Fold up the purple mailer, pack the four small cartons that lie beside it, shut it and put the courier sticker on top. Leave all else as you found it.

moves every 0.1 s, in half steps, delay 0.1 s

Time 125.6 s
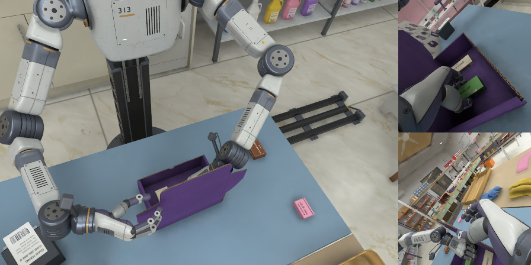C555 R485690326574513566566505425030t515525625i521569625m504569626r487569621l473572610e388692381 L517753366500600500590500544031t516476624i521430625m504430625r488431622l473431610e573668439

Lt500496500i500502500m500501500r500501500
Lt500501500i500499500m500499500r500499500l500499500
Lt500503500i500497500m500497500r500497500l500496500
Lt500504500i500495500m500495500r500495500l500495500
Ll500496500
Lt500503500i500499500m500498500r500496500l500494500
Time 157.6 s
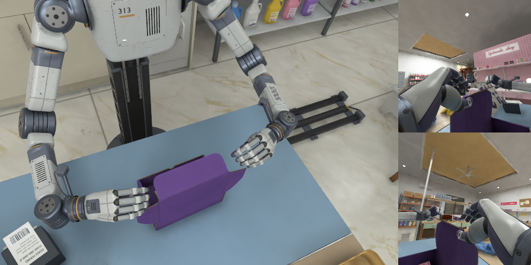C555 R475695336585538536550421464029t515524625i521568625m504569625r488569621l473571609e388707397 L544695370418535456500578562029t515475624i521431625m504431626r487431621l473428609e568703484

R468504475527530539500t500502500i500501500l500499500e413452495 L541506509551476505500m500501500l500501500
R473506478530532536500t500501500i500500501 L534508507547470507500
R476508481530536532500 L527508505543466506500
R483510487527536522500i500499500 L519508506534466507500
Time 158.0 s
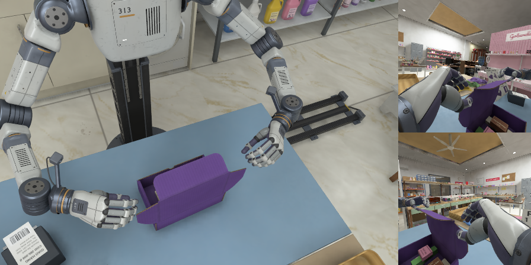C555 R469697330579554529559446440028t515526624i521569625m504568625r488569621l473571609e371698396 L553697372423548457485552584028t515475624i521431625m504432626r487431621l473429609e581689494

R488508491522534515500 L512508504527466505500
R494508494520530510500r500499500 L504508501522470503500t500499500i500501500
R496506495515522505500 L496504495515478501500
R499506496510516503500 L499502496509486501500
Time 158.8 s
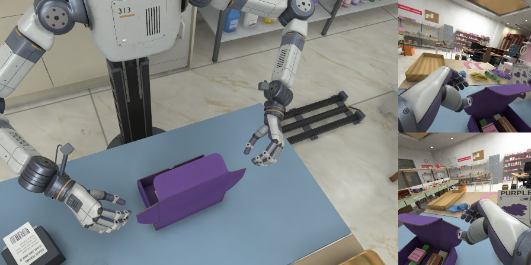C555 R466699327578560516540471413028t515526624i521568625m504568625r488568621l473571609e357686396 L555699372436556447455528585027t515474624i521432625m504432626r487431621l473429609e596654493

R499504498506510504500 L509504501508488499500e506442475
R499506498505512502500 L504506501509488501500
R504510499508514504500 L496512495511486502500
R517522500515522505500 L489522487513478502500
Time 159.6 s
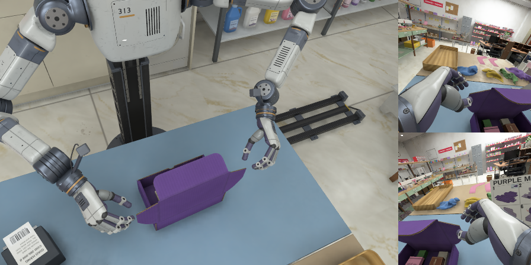C555 R469704326578562508522484404028t515526624i521568625m504568625r488568621l473571609e361691397 L555704370446562443437516576027t515474624i521432625m504432626r487431621l473429609e596636478

hold
hold
hold
hold
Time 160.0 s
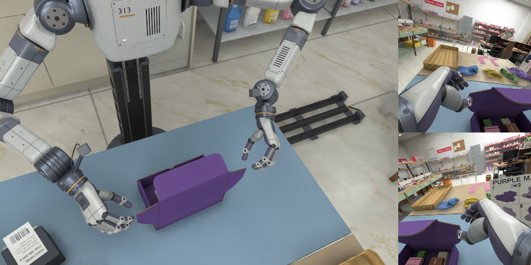C555 R469704327578562508522484404028t515526624i521568625m504568625r488568621l473571609e361692397 L555704370447562443437516576027t515474624i521432625m504432626r487431621l473429609e596636478

L499500498
hold
hold
hold
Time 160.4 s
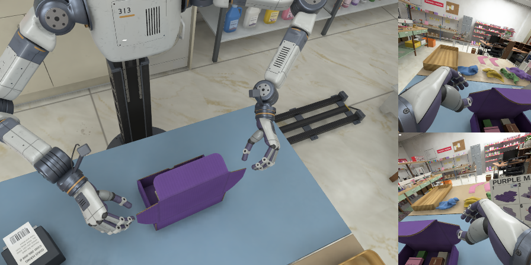C555 R469704326578562508522484404028t515526624i521568625m504568625r488568621l473571609e361692397 L555704370447562443437516576027t515474624i521432625m504432626r487431621l473429609e596636478

R514512504497500499500t500503500i500499500m500499500r500499500l500499500 L487514492499500498500t500498500m500501500r500502500l500501500
R529524509t501507498i500497499m500498499r500497500l500497500 L475526483497498499500t500493498i500503499m500503499r500504500l500503500
R537532508t500502500i500499500m500499500l500497500 L470532477t500499500i500501500m500501500
R536530504t500505499i500497500m500498500r500495500l500494500 L476528475t500496499i500502500m500502499r500505500l500506500
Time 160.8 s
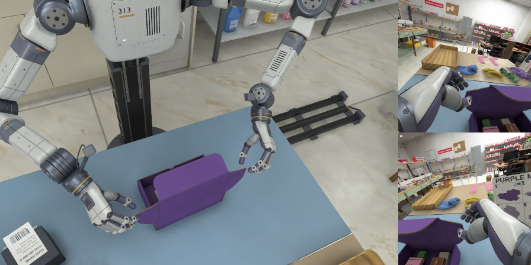C555 R472707328578562507522483404022t516530624i521566625m504567625r488566621l473569609e363694398 L552708368447562442436517575021t515470624i521434625m504434625r487434621l473431609e596638475

R524520502t499502501i500497501m500496501r500495500 L483518483t500499501i500503501m500505500r500504500
Ri500496500m500495500r500495500l500495500 Lr500504500l500505500
Rt500502501i500495500m500495500r500495500l500495500 Lt500498500i500504500m500504500r500504500l500505500
Rt500504500i500494500m500494500r500495500l500495500 Lt500496500i500506500m500505500r500504500l500505500
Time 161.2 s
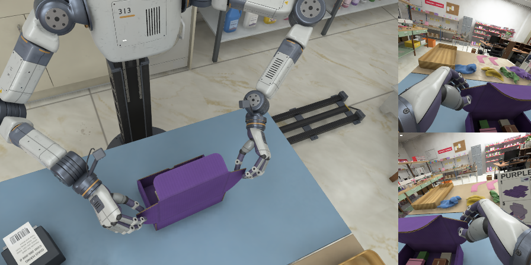C555 R476711328578562507522483404016t515532624i521563625m504563625r488560622l473563609e368698398 L549711365447562442436517575016t515469624i521437626m504438625r487439621l473437609e595641469

Rt500505500i500495500m500495500r500495500l500495500 Lr500504500l500505500
Rt500505500i500494500m500495500r500495500l500495500 Lt500497500i500506500m500505500r500504500l500505500
Rt500505500i500494500m500494500r500495500l500495500 Lt499496500i500506500m500505500r500504500l500505500
Rt500505500i500494500m500495500r500496500l500496500 Li500506500m500505500r500505500l500504500
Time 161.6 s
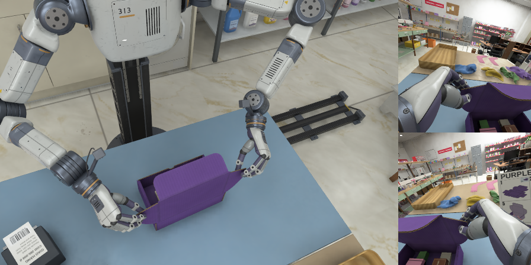C555 R476711328578562507522483404004t515537625i521556626m504556626r488554622l473556609e368698398 L549711365447562442436517575006t516465624i521444626m504444625r487444621l473444609e595640469

Rt500503499i500497499m500499499r500495500l500496500 Lt500496500i500505499m500505500r500504500
Rt501506498i500497499m501499499l500497500 Lt500499500i500503499m500501500r500504500l500502500
Rt501510496i499496498r500498500 Lt501495498i500503499m500500499r500505500l500504500
Rt501511496i499495498m500498499 Lt501490497i499504499m500501499r500501500
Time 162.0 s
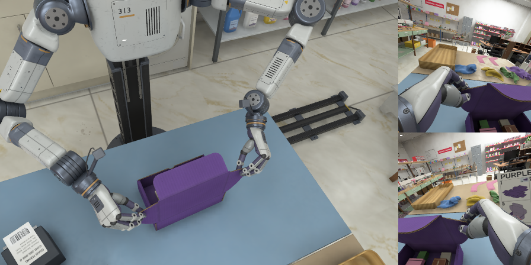C555 R476711328578562507522483404000t515539625i521553626m504555625r487550622l473551610e368698398 L549711365448562442436517575001t515464625i521448626m504447626r487448622l473448610e595640469

Rt501508497i500496498 Lt501488496i499506498m500503499r501502499
R499500503497500499500i500495498 L499502503497500499500r501503499
R492502520487504494500t501509497 L490506519487496494500t501489496i500507497m500504498r501503499
R486506539479510488500t500508497 L479506535479488488500
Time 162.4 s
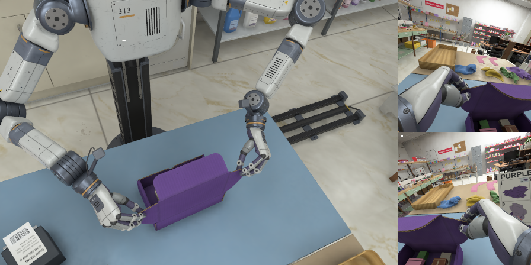C555 R476711328578562506522482404000t515539624i521554626m504554625r487550622l473551609e368698398 L549711365448562441436518575000t515462624i521448626m504448625r487449622l473451609e595641469

R486506550487524492500t500509497 L472508542487476494500
R491506548501536497500t500510497i499494498m501497499 L470508536501464502500m501502499r500502499e494536489
R497508539513542502500r500498499 L470508528510458509500e489536474
R500508536515542501500t501510497 L466512523510460511500e487542469
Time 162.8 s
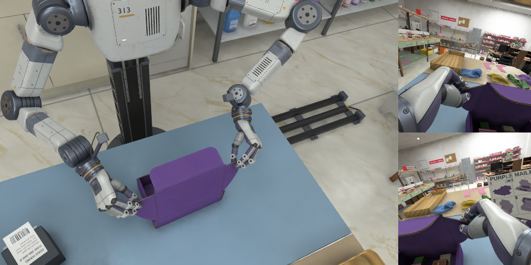C555 R473711336580559487503475403000t515540624i521554626m504555626r487551622l473551609e372710416 L545711372463559429424525560000t515462624i521449625m504447625r487448622l473451609e595647470

R503508527513530500500 L460512512507474513500e485574495
R506508517510518499500m500496498r501496498 L470508506503484509500e484610540
R506506511508512497500 L491506503502488506500e480618564
R507506508506510498500 L499506503501488504500e475600556
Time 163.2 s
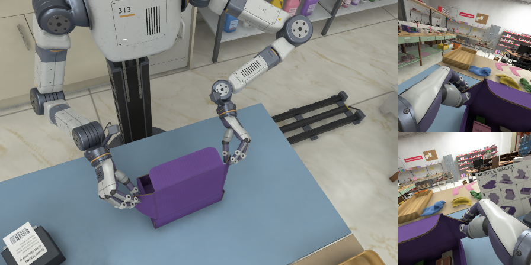C555 R472712340576561477485482403000t515540624i521554626m504554625r487550622l473551609e386719431 L540712375472560425413517546000t516461624i522447626m504448625r488450621l473451609e592661471

R507506508506510498500 L497506503501490504500e472582542
R507506508506510498500 L495506504501490504500e471566527
R508508510506510498500 L493508505502490506500e476550515
R508508510506510498500e521506518 L491508505502488506500e477542506
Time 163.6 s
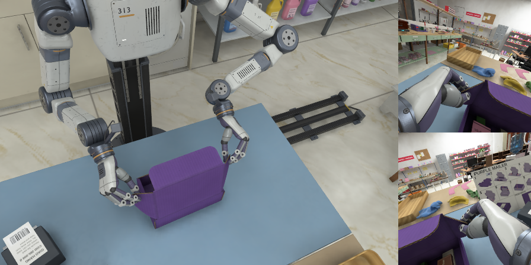C555 R472713342575560473477485404000t515540624i521553626m504554625r487550622l473551609e391721436 L540713376476560424409515540000t516461624i522447626m504448625r487449622l473451609e587678480

R508508516511520494500e525506523 L483510506503480509500e471546489
R509510526516532492500e539508531 L476512509503468516500
R513514531519538487500e547508536 L468514511502462523500
R517514530518538485500e546506533 L467516510498460524500t500490497m500504499r501503498e440566468
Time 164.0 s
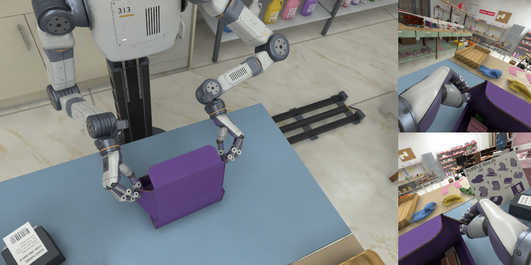C555 R473714345572560465461493408000t515540624i521553626m504554625r487551622l473551609e396723441 L537714377484559421403507524000t516461624i522448626m504447625r487449622l473451609e582687478

R518516527519538481500e541504526 L466516506496462525500e426580482
R520516527518538479500m500498499r501495498e536504517 L467518503494462525500e409588494
R520518527517538477500e530502513 L465520504493462528500i499507498m500503498r499500500e398588505
R519520525515536476500e522500509 L465522504490464527500e391580511
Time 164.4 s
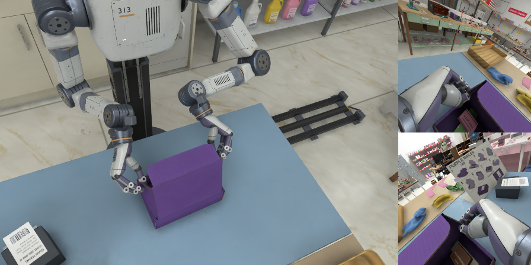C555 R475716351569555453439510422000t515539625i521553625m504554625r487550622l473551609e404724446 L532715379496554416401490498000t516462624i522448625m504448626r488451621l473451609e568701474

R514528527510530473500e503500516 L467532510487470524500e399568527
R509538531505524473500e483498525 L469542515481476519500e414554544
R501548532496512476500e456494524 L475550519478486510500e438538558
R497550527490504483500i500496498r500501500e435490515 L480554520479496501500e466520559
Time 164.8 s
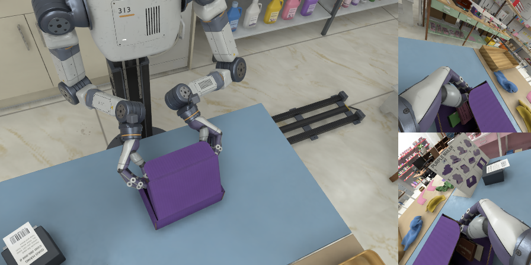C555 R477720357568544441428525436000t514539625i521553625m504555625r488546620l473551609e405723450 L526720381506544411405474481001t515463624i522447626m504446626r487450621l473451609e549715479

R498540518490498489500e444492505 L488542515487502498500e487508541
R502520506 L493522505
R504508501
hold
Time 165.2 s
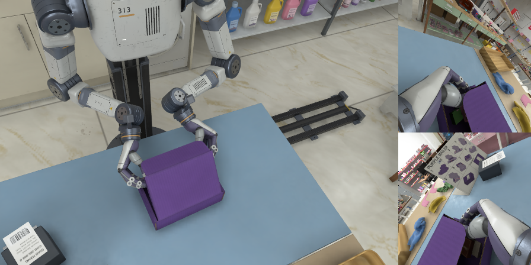C555 R476726359570536438429526434001t514539624i521554625m504556626r487548621l473551609e395722452 L525726384507536407405474482001t514463624i522447626m504446626r487450621l473451609e544718488

hold
Rt502507498i500497499m500497499
Rt500501500i500499500m500499500
Rt500498500i500502500m500502500r500502500l500502500
Rt500496500i500504500m500504500r500504500l500504500 Lt502488496m500506497r501501500
Rt500492500i500509500m500508500r500513501l500509500
Rt501491500i500510500m500509500r500510500l500511500
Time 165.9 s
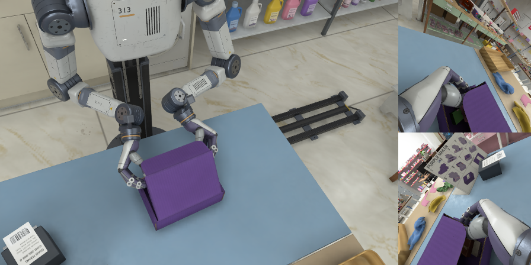C555 R476726360570536439429526434008t514536625i521558625m504559626r487551621l473554609e395722452 L525726384507536407405474482001t514463624i522447626m504446626r487451621l473451609e544718488

Rt501494500i499509500m500508499r500508500l500508500
Ri500503500r500507500l500507500
Ri500499500l500505500
Rm500499500
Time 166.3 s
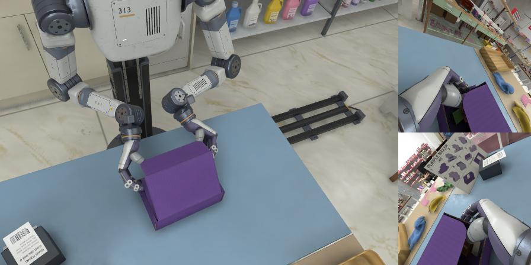C555 R476726360571536439430526434024t515529625i521567625m504569625r487563621l473565609e395722452 L525726384507536407405474482001t514463624i522448626m504446626r488451621l473451609e544718488

R493498505m500497500e488498496
R478496521e459492491
R461490533501498502500t500494500i500506500m500504500r500507500l500506500e438486499
R448484531502494506500m500505500e427478503 Lt503488496
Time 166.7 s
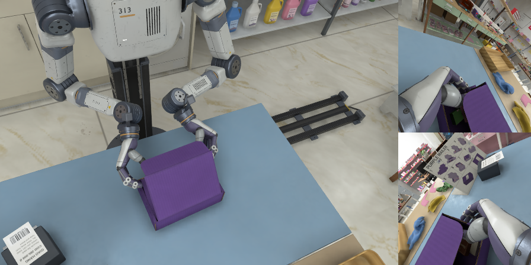C555 R473726362570536439430526434023t515528625i521565625m504566625r487565621l473568609e392721451 L525726384507536407405474482001t514463624i522448626m504446626r488451621l473451609e544718488

R438478510503486514500t500492500i500508500m500507500r500508500l500508500e416472483
R428468470502474525500t500483500i500517500m500516500r500514501l500516500e396460433
R435458443503462533500t500493500i500507500m500507500r500507500l500507500e388448387
R461450439505454538500t500485500i500514500m500514500r500514500l500510499e410442360
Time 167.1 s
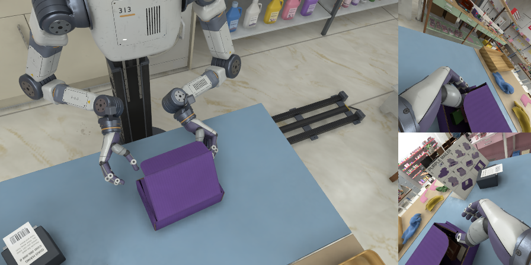C555 R460720362573546449436519426051t515514625i521580626m504580625r487579622l473584610e374716447 L525726384507536407405474482001t514463624i522448626m504446626r488451621l473451609e544717488

R494452453507452542500t500487500i500512500m500512500r500514500l500509498e447442357
R516450462506450547500m500511500
R532450470505450545500l500506498
R537452474505450545500
